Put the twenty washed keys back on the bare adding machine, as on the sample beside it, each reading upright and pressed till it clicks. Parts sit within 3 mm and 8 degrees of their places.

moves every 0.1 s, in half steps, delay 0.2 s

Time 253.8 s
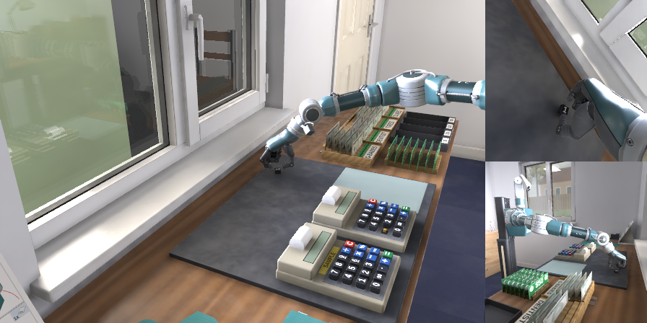C525 R526660576500600500400500499018t517524607i517570608m507544574r490540566l478539559e631593575

R504502498
R504504500
R504508500
R502508498
R502508496500500502500
hold
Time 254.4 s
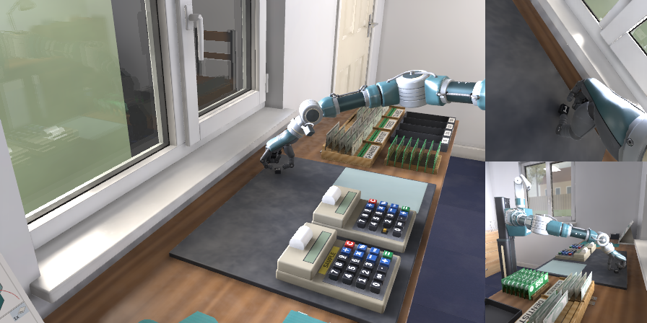C525 R526661577500600500400500499018t517524607i517570608m507544574r490540566l478539559e631593575

R504500498
hold
hold
hold
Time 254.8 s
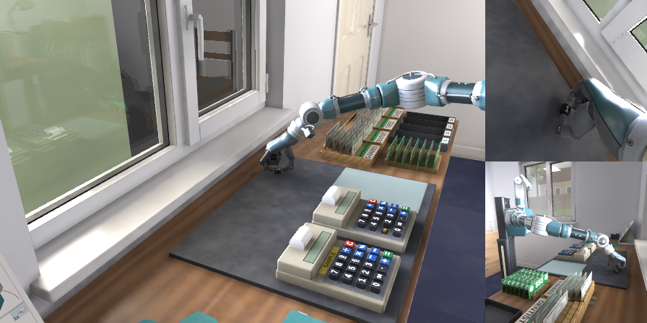C525 R526663576499600500400499499018t517524607i517570608m507544574r490540566l478539559e631594575

hold
Rt500505500i500495500
hold
Ri500495500
Ri501495500
Rt500502500i501495500
Ri501495500
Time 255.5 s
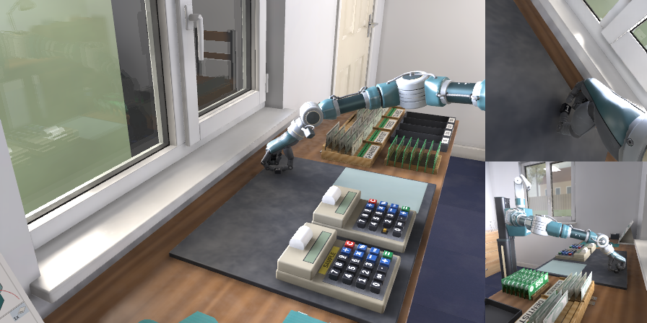C525 R526663576499600500400499499011t517528607i517565608m507544574r490540566l478539559e631594575

Rt500503500i500495500
Rt500500499i500498499
Rt500503498i500497498m500500499r500500498l501500499
Ri501497497m500500497r500500497l501500497
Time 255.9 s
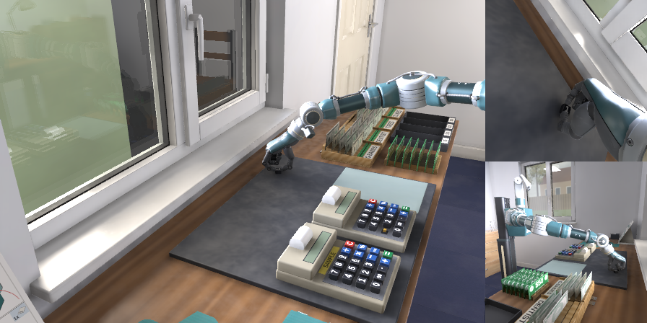C525 R526663576499600500400499499008t517529607i518560609m507544574r490540566l478539559e631594575

R502496498t501505498i501495498
R502490498i501493497m500500497r500500497e494490496
R505480492502502500500t500505498m500500497r500500497l500500498e500482502
R512466479t500506497i501492496m500500497l500500498
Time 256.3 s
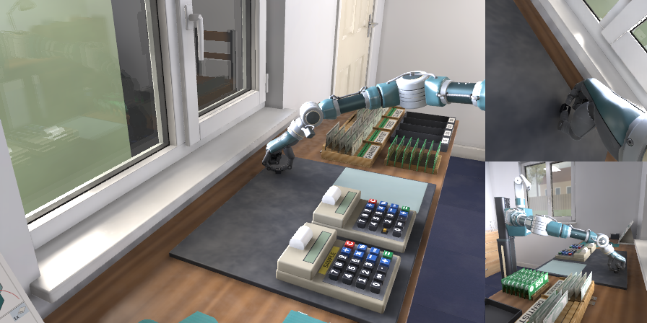C525 R526662576499600500400499499007t518531607i518561608m507544571r490540563l479539557e631593575

R525458458500506500500m500500497r500500497l500501498
R539454435500510500500
R551454412500512500500m500500497r500501497l500501498
R558456399500514500500
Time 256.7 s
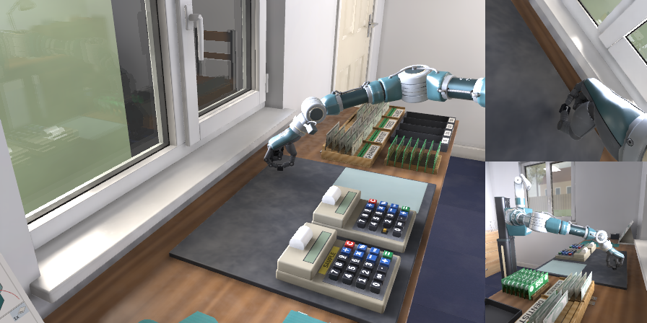C525 R528657573499600500400499501007t518530607i518561608m507544568r490540560l479540554e633588577

R562460391500514500500m500500497l500501498
R563464387500516498500m500501498r499501498e513476507
R563468387498516498500e498482498
R563472387498516498500e487484491
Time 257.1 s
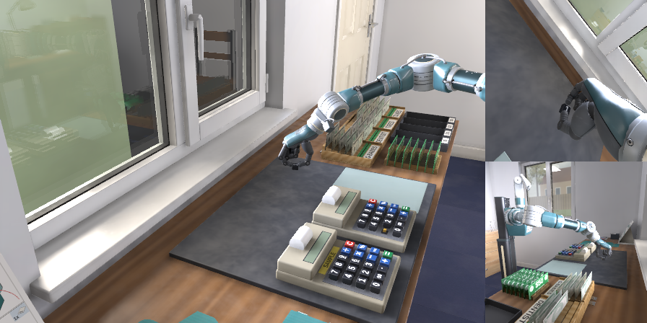C525 R539648554499600501401498510007t518530607i518561608m507544565r490541558l478541552e640581582

R565476387500514498500m500501499r500502499l500500499e479488486
R565478387500516500500e468486476
R565480385500516500500
R565484385500516498500
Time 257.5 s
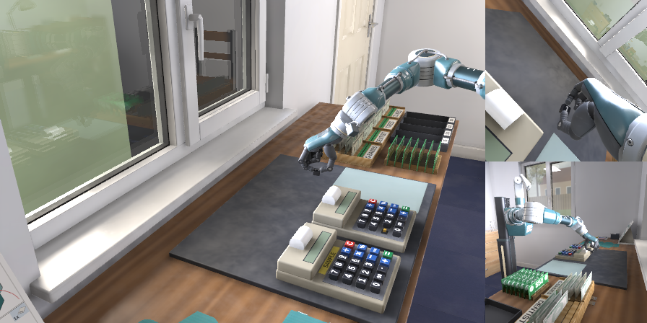C525 R552643531499600501402499521007t518530607i518561608m507545563r490542556l478541551e638578581

R565490385500516498500
R565494385500516498500e433492437
R565500387500514498500e430494425
R565506387500514500500
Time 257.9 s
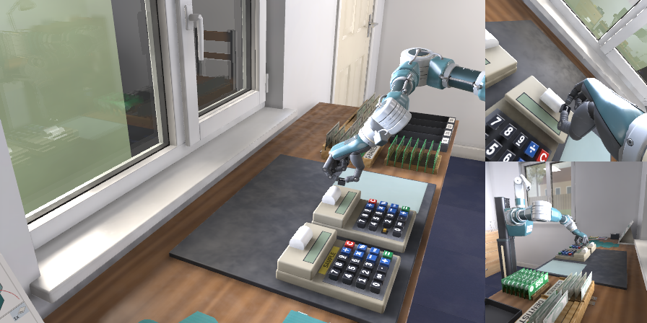C525 R566639508499600501405498533008t518530607i518561608m507545563r490543556l478541551e628576572

R560518393500514500500
R553528408500514498500
R541538431500510498500
R527542456500506500500e474526450
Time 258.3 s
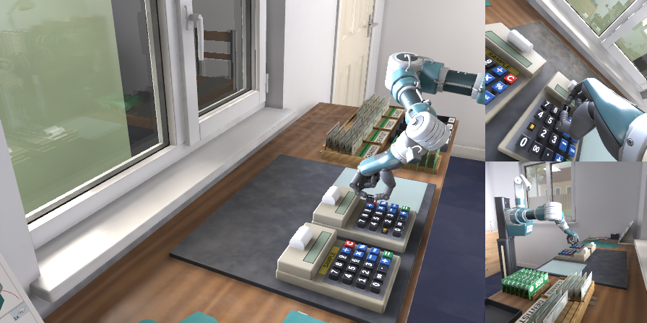C525 R579641485498600501409498542008t518530607i518561608m507545563r490543556l478541551e613577555

R514536475
R507524489500502500500
R504514496
hold
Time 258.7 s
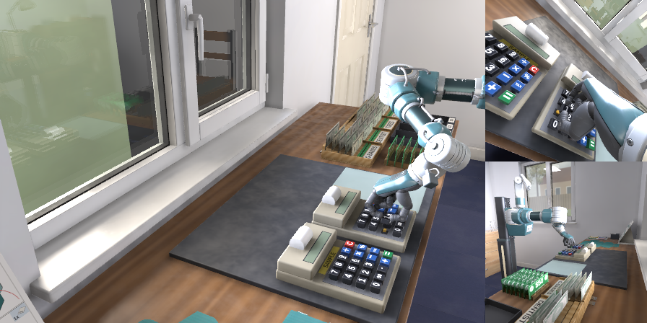C525 R585649475499600501412499547008t518530607i518561608m507545563r490543556l478541551e607583543

hold
hold
hold
hold
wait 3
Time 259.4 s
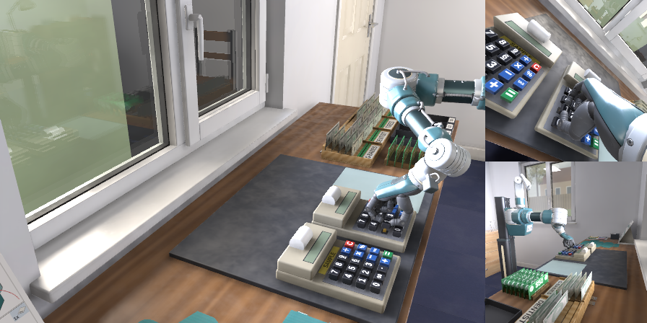C525 R585650475499600501412499547008t518530607i518561608m507545563r490543556l478541551e606584543

hold
R500502500t499506496i502492496
hold
hold
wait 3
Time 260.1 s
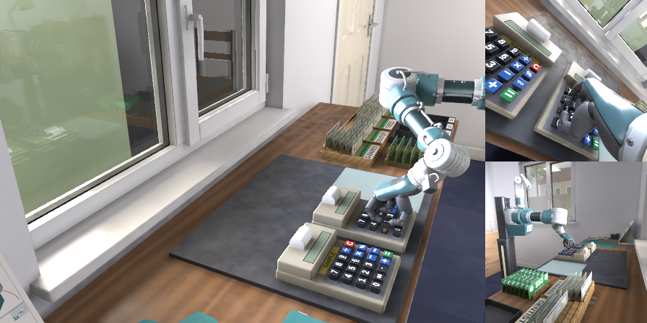C525 R585651475499600501412499547007t517531607i519561609m507545563r490543556l478541551e607584543

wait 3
R502502498496504502500
R502506500494506502500
R502510500494504502500
R500512500
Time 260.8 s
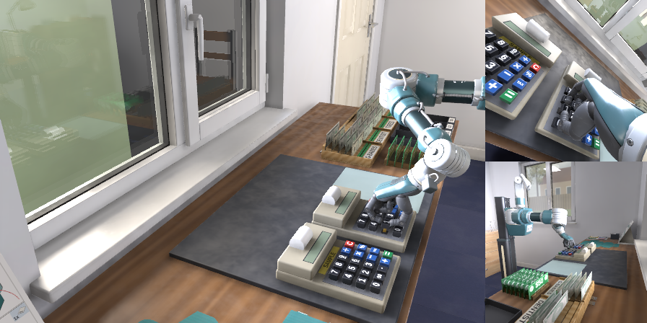C525 R585651475498600499413499549007t517531607i519561609m507545563r490543556l478541551e607585544

R502510498
R502506498
hold
hold
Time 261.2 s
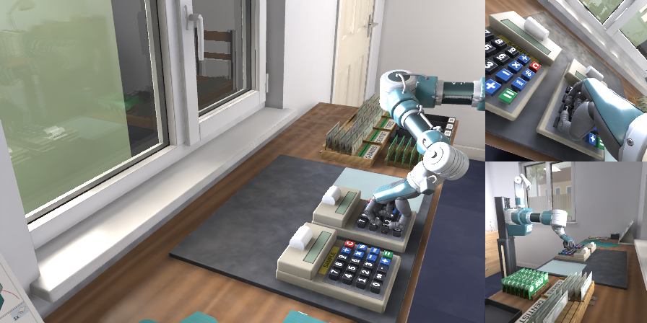C525 R585653475498600497413499550007t517531607i519561609m507545563r490543556l478541551e607586544

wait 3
Rt500503498i500496498
Rt499500500i500499500
Rt500499500i500501500
Rt500498500i500502500
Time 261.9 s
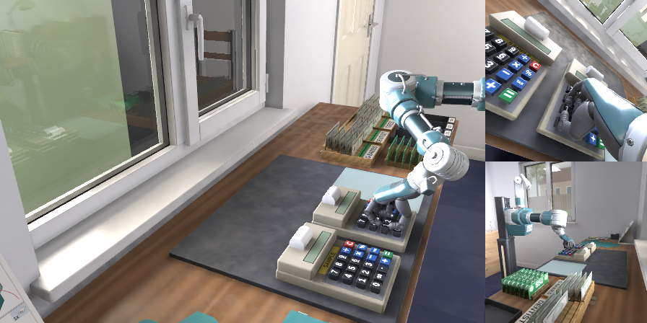C525 R585653475498600497413499550007t517531607i519561609m507545563r490543556l478541551e607586544

Rt500497501i500503500
Rt500494501i499507500m500499503r500498502l500499502
Rt500495499i499507499m500498507r500499504l500499503
Rt500497499i499505499m500498507r500498507l501498506
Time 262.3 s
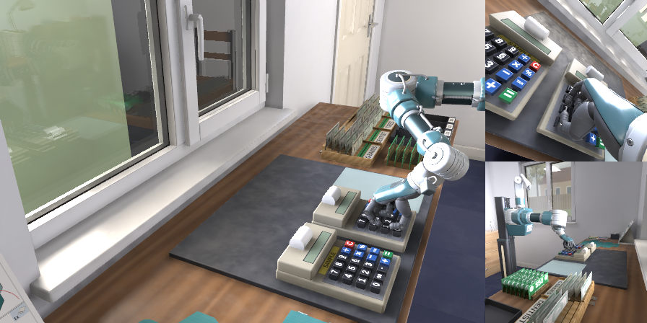C525 R585653475498600497413499550011t517528608i519564609m507545563r490543556l478541551e607586544

Rm500499507l501500504
Rm499500505r500500504l501500502
R500490498r500500502l500500502
R502474498r500500502
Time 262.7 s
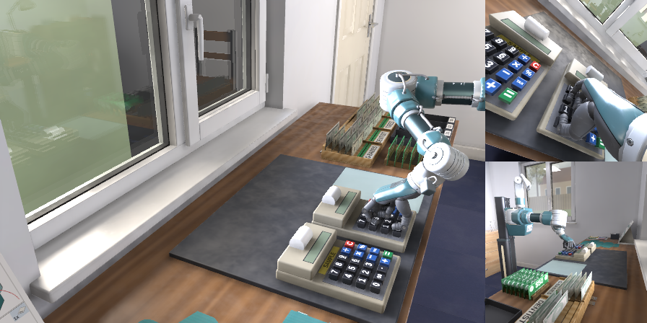C525 R585653475498600497413499550017t517524607i517570608m507543570r490541562l478540556e607586544

R502458498m500500501
R502448498r500500502l500500502
R502450498r500499501e502466504
R502464498r500499501l501500501
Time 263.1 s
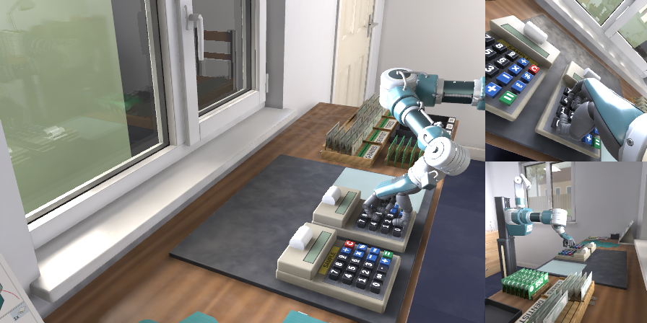C525 R585649475498600497413499550017t517524607i517570608m506543574r490541565l478540558e607584545

R502478498
hold
R502496498
hold
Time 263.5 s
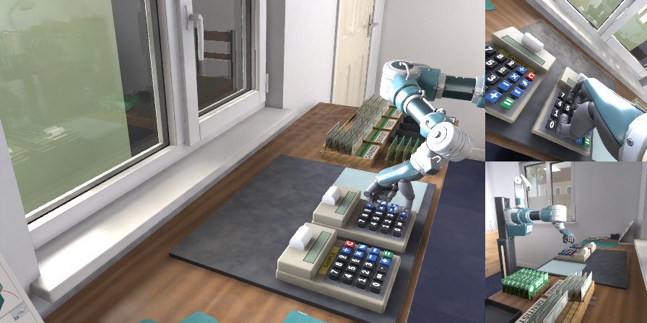C525 R585641475498600497413499550017t517524607i517570608m506543574r490540566l479540559e608579545

hold
Rt504502501i499503502m500500501
Rt525515502i499520508m500499515r500500505l500499501
Rt544534495i501548505m498529545r498509535l499500516
Rt544551482i505558494m497581544r493551554l492520540
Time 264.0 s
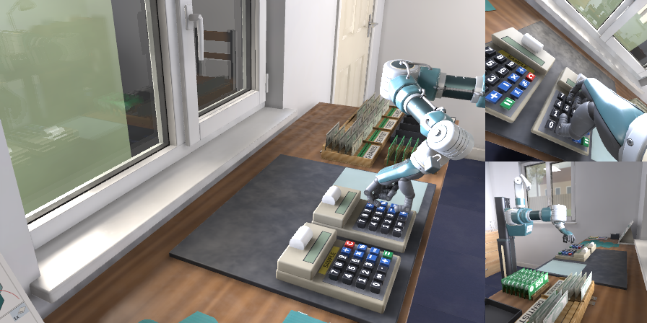C525 R585641475498600497413499550017t520525608i517572609m506543575r490540566l479540559e608579545

Rt522558470i508545486m499601514r492596530l483563537
Rt496550468i509526483m501576486r494588500l480577511
Ri506511491r499549482
R502500498t493511491i501501500m500507494l497522488
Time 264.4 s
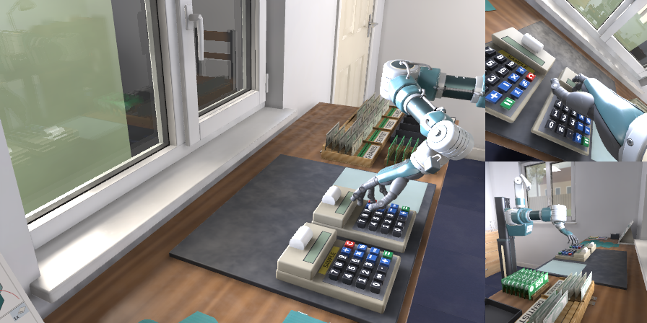C525 R585641475498600497413499550034t570583587i522634605m504631619r482611620l467579605e608579545

Rt497494505i494477519m499480512r501494504l500504497
Rt494477514i490445529m499433515r502457516l503479511
Rt483464514i493421521m501405482r506415497l511443508
Rt471456503i497435507m503424457r507417460l517427478
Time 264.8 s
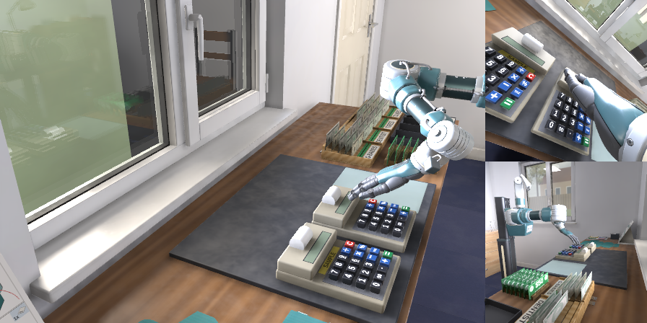C525 R585641475498600497413499550009t557595581i520617619m503620623r483623614l460612595e608579545

Rt472465494i500464498m502465457r505450451l513447461
Rt480477494i501488498l509480466
Rt490489496i500497499m500498493l503498483
Rt496496499m500500495r500500494
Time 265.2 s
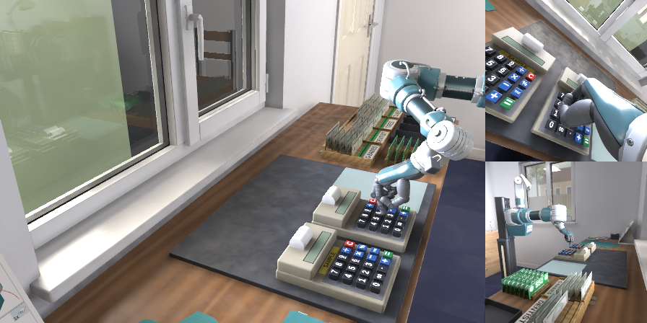C525 R585641475498600497413499550000t528552583i516555626m506544581r490540575l476539571e608579545

R502498498502494502500t498498499i500496499l500501496
R502494500502484504500r500501496
R502494500503468508500t499499500i500499500
R504498502501454512500
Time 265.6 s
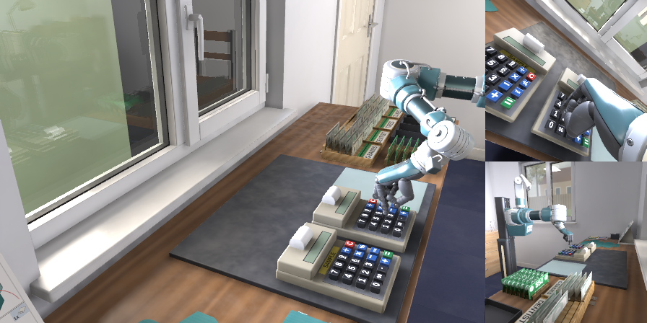C525 R585640475497600498411498545000t521545580i517549625m506544574r490540567l477539560e608578546

R506504502501442514500e533492560
R506506504499434516500
R506508504497430516500e557498582
R504508504495428516500e567502587
